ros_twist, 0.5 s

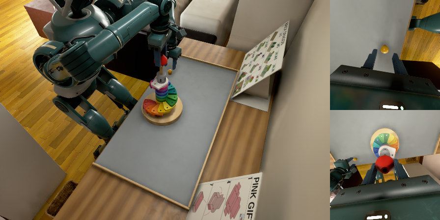R 407 -64 1056, 0 0 -100, -3 -100 0, 47. L 362 200 809, 0 0 -100, -97 24 0, 44. Base. Camera 638 -686 1564, -21 59 -78, 95 32 -1

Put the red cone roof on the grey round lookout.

right_twist: {linear: {x: 0.001, y: 0.000, z: -0.011}, angular: {x: 0.00, y: 0.00, z: 0.00}}
right_gripper: {position: 0.037}
left_twist: {linear: {x: 0.000, y: 0.000, z: 0.000}, angular: {x: 0.00, y: 0.00, z: 0.00}}
left_gripper: {position: 0.044}
cmd_vel: {linear: {x: 0.000, y: 0.000}, angular: {z: 0.000}}
